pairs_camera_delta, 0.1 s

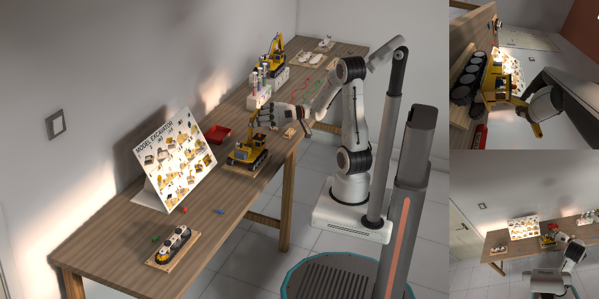R 133 -114 2615, -88 15 44, -44 5 -90, 5, tips 22 48 177, 23 84 178, 10 64 88, -14 61 79, -31 59 72. Base. Camera 1447, 0 -85 -53

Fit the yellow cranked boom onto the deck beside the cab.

position x=+5 y=+3 z=+5 rotation rx=-1.0 ry=-1.9 rz=+3.0 grip=-5 thumb thumb_x=+1 thumb_y=+11 thumb_z=-3 index index_x=+1 index_y=-11 index_z=-3 middle middle_x=+0 middle_y=+0 middle_z=+0 ring ring_x=+0 ring_y=+0 ring_z=-1 little little_x=+1 little_y=+0 little_z=+0 | base forward=+0 left=+0 turn_left=+0.0
